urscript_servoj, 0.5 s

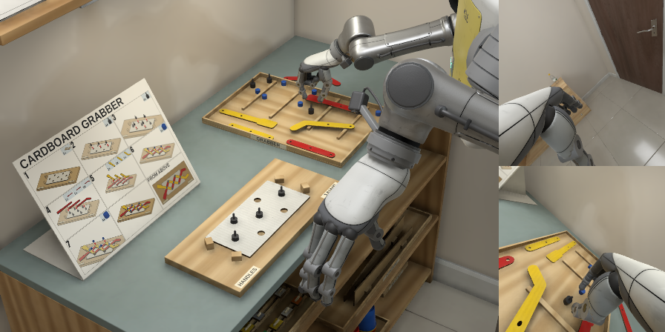R joints -24 50 -1 100 28 -36 30, 399 -626 57, 5 -2 -100, 95 -30 6, 15, tips 15 28 134, 16 73 136, 7 46 79, -11 43 71. L joints 120 137 -102 137 -108 91 -111, 325 506 480, 0 0 -100, -64 -76 0, 104, tips 9 10 133, 25 -112 135, 6 -113 135, -11 -113 131. Torso joints 913. Base. Camera 345 1254 1159, 10 -81 -58, -99 -10 -4
servoj([-0.4117, 0.8665, -0.0094, 1.7391, 0.4969, -0.6315, 0.5294]) # right
rq_move(218) # right
set_thumb([0.015, 0.028, 0.134]) # right
set_index([0.016, 0.073, 0.136]) # right
set_middle([0.007, 0.046, 0.079]) # right
set_ring([-0.011, 0.043, 0.071]) # right
servoj([2.0867, 2.3853, -1.7769, 2.3858, -1.8794, 1.5956, -1.9397]) # left
rq_move(0) # left
set_thumb([0.009, 0.010, 0.133]) # left
set_index([0.025, -0.112, 0.135]) # left
set_middle([0.006, -0.113, 0.135]) # left
set_ring([-0.011, -0.113, 0.131]) # left
set_torso([0.913])
set_base([0.000, 0.000, 0.0000])

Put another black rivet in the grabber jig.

servoj([-0.3993, 0.8456, -0.0185, 1.7239, 0.4732, -0.6248, 0.5244]) # right
rq_move(228) # right
set_thumb([0.015, 0.031, 0.135]) # right
set_index([0.016, 0.068, 0.136]) # right
set_middle([0.007, 0.047, 0.080]) # right
set_ring([-0.011, 0.044, 0.071]) # right
set_base([0.000, 0.000, -0.0003])
